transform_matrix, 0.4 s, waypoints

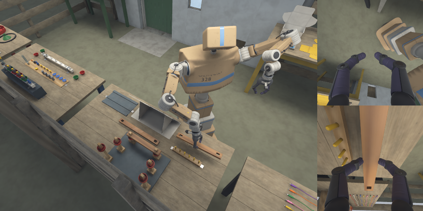R 451 -242 950, 19 16 -97, -65 76 0, 33, tips 0 -24 145, 0 26 146. L 308 261 1203, 2 4 -100, -53 -85 -5, 20, tips 0 19 146, 0 -18 147. Base. Camera 948 -651 2200, -60 15 -79, 29 96 -4
right matrix: -0.737 -0.647 0.195 0.451 -0.626 0.763 0.161 -0.242 -0.253 -0.003 -0.967 0.950; gripper: 0.033; thumb: 0.000 -0.024 0.145; index: 0.000 0.026 0.146
left matrix: 0.850 -0.526 0.022 0.308 -0.527 -0.849 0.040 0.261 -0.002 -0.046 -0.999 1.203; gripper: 0.020; thumb: 0.000 0.019 0.146; index: 0.000 -0.018 0.147
base: 0.000 0.000 0.000

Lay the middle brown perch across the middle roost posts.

right matrix: -0.687 -0.707 0.167 0.483 -0.686 0.707 0.171 -0.337 -0.239 0.002 -0.971 1.073; gripper: 0.018; thumb: 0.000 0.009 0.130; index: 0.000 -0.022 0.119
left matrix: 0.850 -0.526 0.022 0.307 -0.527 -0.849 0.040 0.261 -0.002 -0.046 -0.999 1.204; gripper: 0.021; index: 0.000 -0.019 0.147
base: 0.000 0.000 0.001
